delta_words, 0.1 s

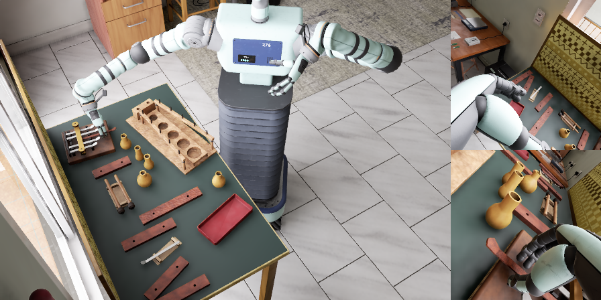R -543 1488 1294, 8 100 0, 38 -3 -93, 20, tips 13 23 105, 18 56 106, 4 55 105. L 133 950 1046, -83 49 25, 4 -40 91, 81, tips 13 10 103, 18 -89 104, 3 -89 105. Base. Camera 1535, -1 78 62, 100 1 0

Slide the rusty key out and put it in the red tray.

R left 1 down 1 away 1 tipaway 0 close 1t500500500i500500500m500501500 L right 0 tipaway 0 B500500500
